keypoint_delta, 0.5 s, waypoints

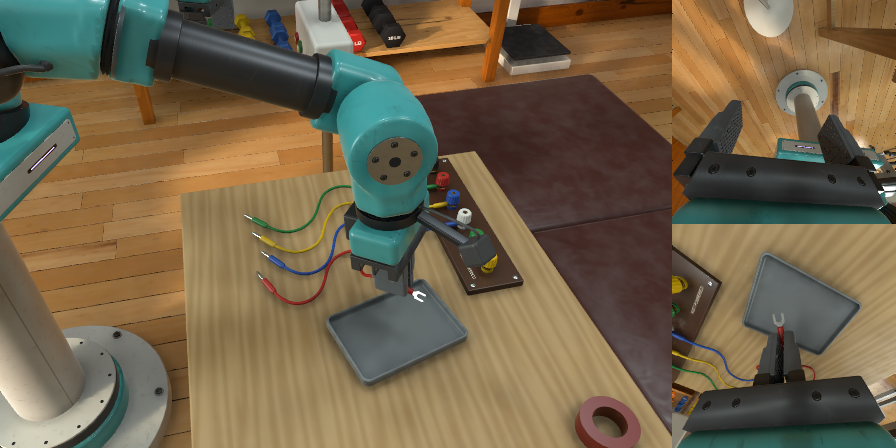R 63 495 441, 10 99 -3, -46 2 -89, 5. L -211 425 929, 0 100 0, -23 0 -97, 94. Camera 562, 0 68 73, 100 1 0

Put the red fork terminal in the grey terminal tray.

R487507456480503498475502515
